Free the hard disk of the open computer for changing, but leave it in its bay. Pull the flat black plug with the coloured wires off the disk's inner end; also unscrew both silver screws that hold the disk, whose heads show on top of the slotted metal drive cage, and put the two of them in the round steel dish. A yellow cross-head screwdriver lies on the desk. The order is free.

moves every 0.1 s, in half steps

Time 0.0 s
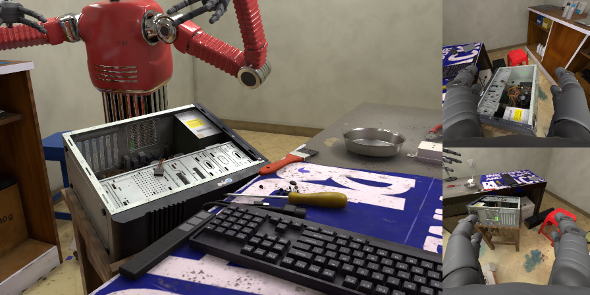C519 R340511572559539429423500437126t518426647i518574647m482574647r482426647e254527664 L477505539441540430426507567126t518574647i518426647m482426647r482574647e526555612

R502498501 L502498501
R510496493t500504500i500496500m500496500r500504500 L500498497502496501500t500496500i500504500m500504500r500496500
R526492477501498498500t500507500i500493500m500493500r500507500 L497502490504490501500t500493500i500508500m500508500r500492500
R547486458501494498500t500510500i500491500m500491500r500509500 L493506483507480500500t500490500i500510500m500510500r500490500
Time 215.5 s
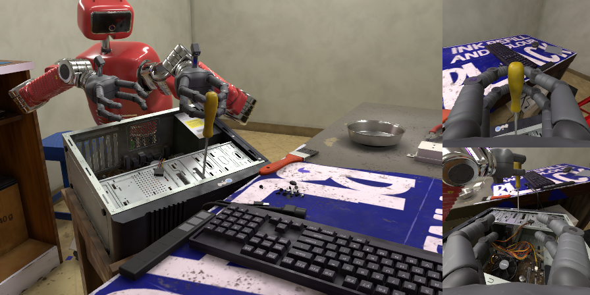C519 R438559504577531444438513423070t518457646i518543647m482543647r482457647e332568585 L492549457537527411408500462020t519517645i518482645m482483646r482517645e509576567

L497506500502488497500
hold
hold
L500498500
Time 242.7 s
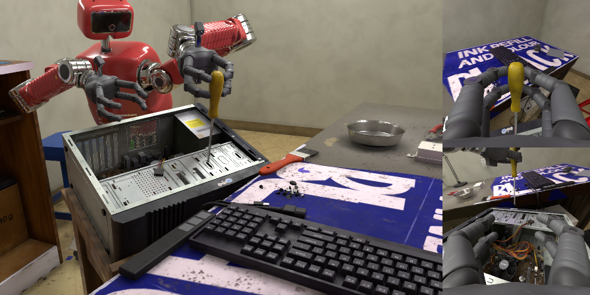C519 R438559504577531444438513423070t518457646i518543647m482543647r482457647e332568585 L496537458534530411407500465020t518517645i518482645m482483646r482517646e513522584

L530488544504524508500
L524490539504522505500e541538549
L525490540504522505500e528508557
L531488547505526506500e521480574
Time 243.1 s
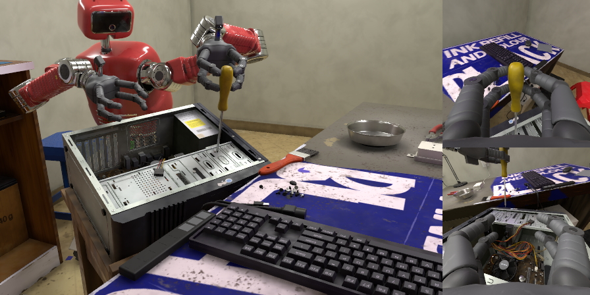C519 R438559504577531444438513423070t518457646i518543647m482543647r482457647e332568585 L501536466517534407402496481020t518517645i518482645m482483646r482517646e522531595

L538488554506530509500e516476580
L544486559505530511500
L546486560506532512500
L546486560507534510500
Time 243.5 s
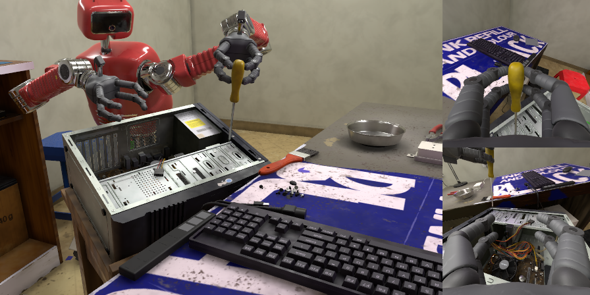C519 R438559504577531444438513423070t518457646i518543647m482543647r482457647e332568585 L509534477494538408401490502020t518517645i518482645m482483646r482517646e526530611

L546486563507536510500
L543490563507536510500
L545490561509538509500
L549492562510534507500
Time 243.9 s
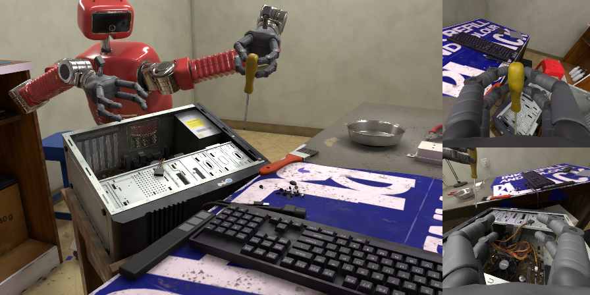C519 R438559504577531444438513423070t518457646i518543647m482543647r482457647e332568585 L517532490469540414405482526020t518517645i518482645m482483646r482517646e531542616

L550498560512528504500
L555504557515520496500
L562510554517512490500
L567518548520504485500
